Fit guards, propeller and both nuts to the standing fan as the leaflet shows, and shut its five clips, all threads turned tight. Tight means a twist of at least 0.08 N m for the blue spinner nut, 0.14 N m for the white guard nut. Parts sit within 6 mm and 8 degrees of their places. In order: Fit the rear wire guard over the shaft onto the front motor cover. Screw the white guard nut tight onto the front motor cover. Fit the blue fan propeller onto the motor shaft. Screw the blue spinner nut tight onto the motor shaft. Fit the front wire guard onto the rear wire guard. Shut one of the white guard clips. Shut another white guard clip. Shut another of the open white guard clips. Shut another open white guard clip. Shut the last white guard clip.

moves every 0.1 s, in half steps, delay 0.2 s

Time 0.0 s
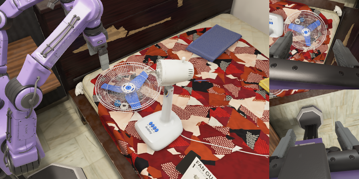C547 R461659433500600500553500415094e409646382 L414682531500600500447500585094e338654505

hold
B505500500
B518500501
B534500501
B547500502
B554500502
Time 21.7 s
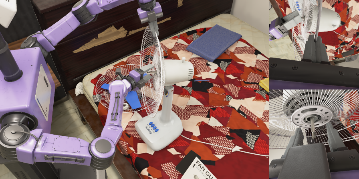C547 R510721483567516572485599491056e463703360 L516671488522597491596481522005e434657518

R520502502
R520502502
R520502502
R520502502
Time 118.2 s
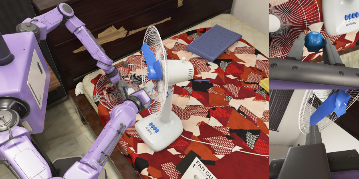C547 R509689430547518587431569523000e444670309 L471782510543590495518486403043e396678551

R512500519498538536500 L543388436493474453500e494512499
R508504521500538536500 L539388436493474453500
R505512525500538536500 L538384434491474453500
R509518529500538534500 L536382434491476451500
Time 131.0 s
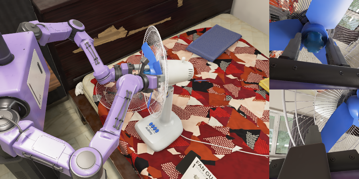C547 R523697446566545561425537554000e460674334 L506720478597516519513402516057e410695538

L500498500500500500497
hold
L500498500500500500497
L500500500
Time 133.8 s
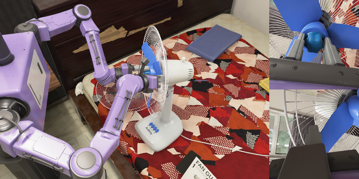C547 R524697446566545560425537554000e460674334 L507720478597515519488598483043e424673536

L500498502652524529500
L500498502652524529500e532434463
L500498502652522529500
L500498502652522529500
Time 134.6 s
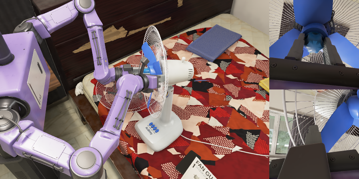C547 R524697446566545560425537554000e460674334 L507720478597516518481507598043e434653525

L500496500652524527500
L500498500652524527500e523432388
L500498500650524527500
L500498500640522526500e509450388
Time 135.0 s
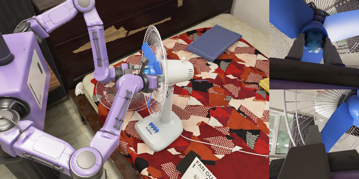C547 R524697446566545560425537554000e460674334 L507720478597516519497432573043e438641512

L500498500628520524500
L500498500614518521500
L500498500602516520500e498476413
L500498500589514516500
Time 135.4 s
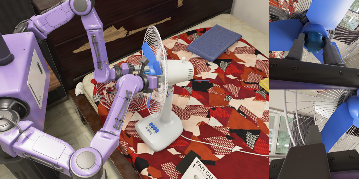C547 R523697446566545560425537554000e460674334 L507720479597516519515401508043e440633495

L500498502575512514500
L500498502551508510500
hold
hold
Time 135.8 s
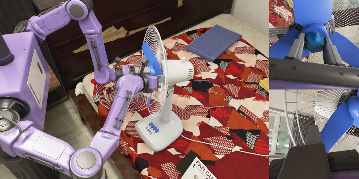C547 R524697446566545560425537554000e460674334 L507720478597516519522410463044e440630482

hold
hold
hold
R482488484 L500498500502500500515
R463476468 L496498500
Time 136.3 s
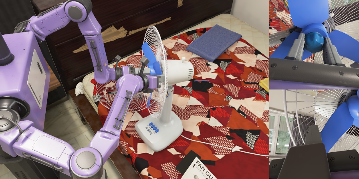C547 R524697446566545560425537554000e460674334 L507720479597516519523414455043e440629479

R445464450500498500500 L474496495
R438462443500496496500 L453496489500498500500
R442478443501486490500 L441516487490494499500e502510480
R449498450506476481500 L443546488480490498500e518540486
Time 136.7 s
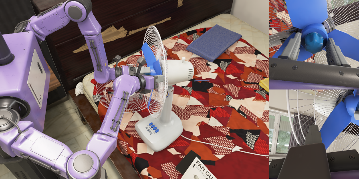C547 R520695443566545561425537554000e458672329 L506720479597516519523414454058e440629478

R460516459509466477500 L452588495468482494500e535582492
R470528466513458475500 L462618500462476494500e543614493
R477530469515454476500 L463640504459472491500e543638495
R477530469515452476500 L461648508457472491500e534650498
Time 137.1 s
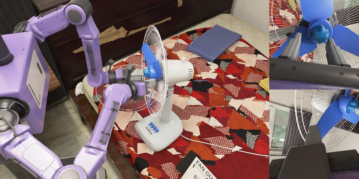C547 R511692435563538568423542548000e451673318 L498724477596516522524410462058e441633476

R478526465517452476500 L452652513455472489500e524652505
R480520460515452476500 L446650518455472487500e511650505
R481514454515452476500 L439646523455472487500e499652510
R484510444513452475500 L433644527455474485500e488646517
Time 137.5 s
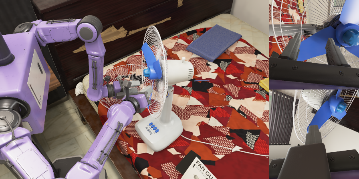C547 R508697431550528582419548533000e444673309 L493743477593517531523404484058e447654475

R481504433509450477500 L426638530456476483500
R478498423504448478500 L420632533456476483500
R474490409502446482500 L413624537454478481500
R471484396500446484500 L409618540454478479500
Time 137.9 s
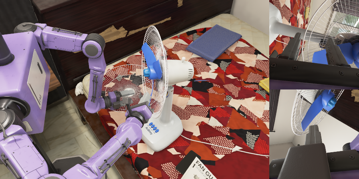C547 R505699424531515594420557517000e443661307 L484766481590518540516402510058e446677477

R471484396499452488500 L403610543454480479500
R474486407501462490500 L398604547454482477500
R481492435501474494500 L394596548454484477500e434600535
L389590552454484477500
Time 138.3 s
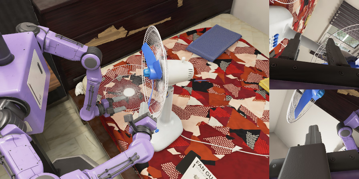C547 R502697410506510599424565498000e440657305 L471785486587519546502406534058e440697480

L385582553452484477500
L383576557453486475500
L380568561453488475500
L380560561455488475500
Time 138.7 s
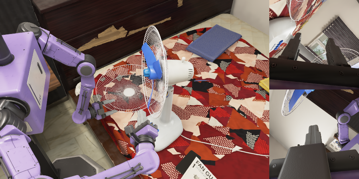C547 R499696400493510599427568488000e438657304 L455800493585519550486418555058e429712485

L380554563453490475500
L382548565453490475500
L384542567453492475500
L392538568453492475500
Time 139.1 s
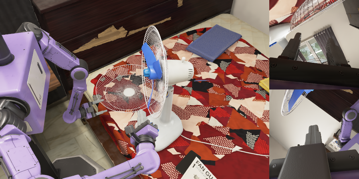C547 R499696400492510599428568487000e439656304 L435811504584520551470439574058e417722489

L414538567457492475500
L437538561455490475500
L463528544438486465500
L481516526415480452500e458506532
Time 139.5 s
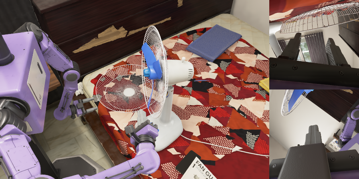C547 R499696400492510599428568487000e439656304 L418818514585521549460464584058e403729494

L493506511394476442500
L498502504385472435500
L500500502381472432500
L502500500379472432500
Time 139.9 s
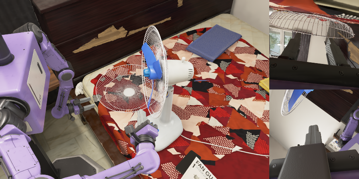C547 R499696400492510599428568487000e439656304 L414821519585521549449508585058e395731499

L502500502379472432500
L500500500379472432500
L500500500379470430500
L500500500381470430500
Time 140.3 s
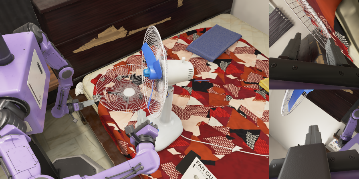C547 R499696400492510599428568487000e439657304 L414821519585521549453572551058e393731502

L500500500381470430500
L500500500381472430500
L500500500379472430500e484498516
L500500500379472432500
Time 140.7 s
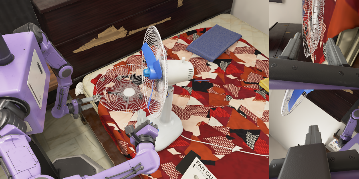C547 R499696400492510599428568487000e439657304 L414821519585520549483598490058e391731504

L500500500379472432500
L500498500379472430500
L500498500379470430500
L500498500385472435500
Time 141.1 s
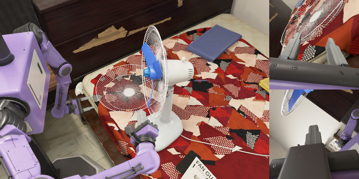C547 R499696400492510599428568487000e439657304 L414821520585520549521571433058e389730506

L498500502415480452500
L500500500449488470500
hold
L500500500
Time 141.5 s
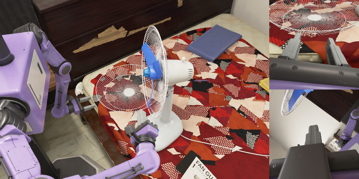C547 R499696400492510599428568487000e439657304 L414821520585520549546517413058e388730507

hold
hold
hold
L517504508500500502470
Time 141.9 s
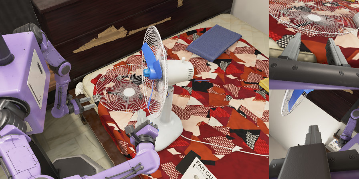C547 R499696400492510599428568487000e439657304 L414821520585520549550499414058e388730507

L532508516
L546510523
L544510523
L538510520
L528508515
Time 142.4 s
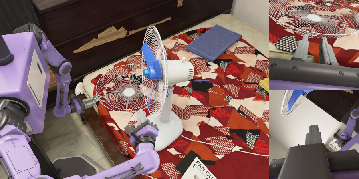C547 R499696400492510599428568487000e439657304 L417822521585520549550500414028e388730508

L519504510
hold
hold
hold
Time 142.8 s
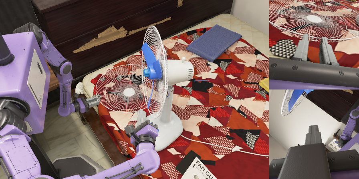C547 R499696400492510599428568487000e439657304 L422823524585521549550500414028e389730507

hold
hold
L502500500
L504500500
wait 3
L502500502500500500472
hold
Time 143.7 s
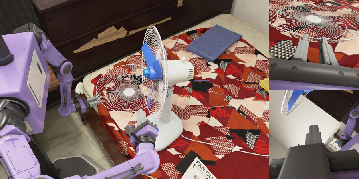C547 R499696400492510599428568487000e439657304 L423823524585521549550500414028e389730508

hold
hold
hold
hold
